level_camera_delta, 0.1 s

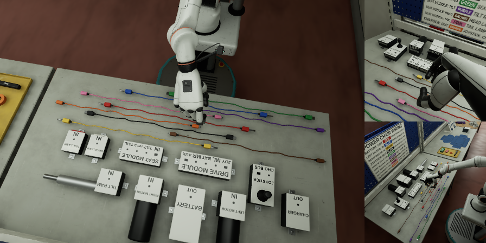R 99 798 364, 36 93 -5, -17 1 -99, 15, tips 24 40 155, 24 92 157, 9 62 105, -14 57 94, -30 56 85. Base. Camera 1790, 1 93 37, 100 -1 0

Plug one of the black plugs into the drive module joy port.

R534534479498501497498t500501498i501492497m500500497r500501496l500500497 B500500500
